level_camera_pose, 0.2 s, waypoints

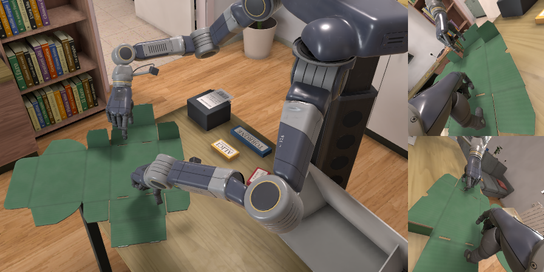R -259 827 1002, 0 100 -5, -9 -5 -99, 46, tips 15 4 123, 15 87 125, 6 44 74, -10 40 66, -21 39 59. L -162 881 772, -9 100 2, 49 6 -87, 30, tips 16 -16 108, 16 -77 108, 6 -44 74, -10 -40 66, -21 -39 60. Base. Camera 903, -1 65 76, 100 1 0
R435707500500600495491495401046t500500500i500500500m500500500r500500500l500500500 L460720443491600502549506413030t500500500i500500500m500500500r500500500l500500500 B500500500

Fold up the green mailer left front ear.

R437713490501600497490497401047t501500501i500503501l501500500 L468722434487599502556509417023t500497499i500502499m500501500r499500500l500499500
